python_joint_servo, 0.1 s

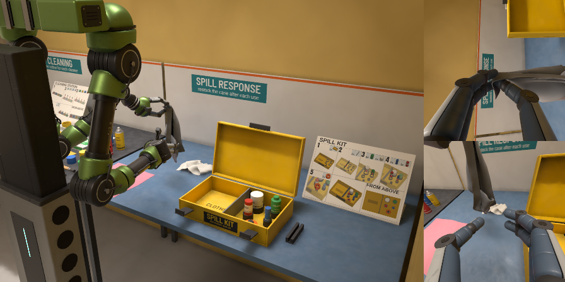R joints -5 -30 123 68 -54 28, 458 -83 1100, 91 23 -34, 25 -97 1, 34, tips 0 -26 145, 12 25 147, -12 25 146. L joints -20 0 128 7 -86 -8, 576 2 1240, 86 -50 -14, -12 7 -99, 0, tips 0 6 145, 12 -2 147, -12 -2 147. Torso joints 798. Base. Camera -700 -1067 1736, 78 50 -38, 54 -84 -1
right.servo_j([-0.091, -0.515, 2.143, 1.194, -0.937, 0.494])
right.gripper.move(0.034)
right.move_thumb(0.000, -0.026, 0.145)
right.move_index(0.012, 0.025, 0.147)
right.move_middle(-0.012, 0.025, 0.146)
left.servo_j([-0.346, -0.004, 2.226, 0.121, -1.500, -0.145])
left.gripper.move(0.000)
left.move_thumb(0.000, 0.006, 0.145)
left.move_index(0.012, -0.002, 0.147)
left.move_middle(-0.012, -0.002, 0.147)
torso.move(0.798)
base.move(0.000, 0.000, 0.000)

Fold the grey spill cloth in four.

right.gripper.move(0.033)
right.move_index(0.012, 0.025, 0.146)
left.move_thumb(0.000, -0.015, 0.134)
left.move_index(0.012, 0.015, 0.138)
left.move_middle(-0.012, 0.016, 0.138)
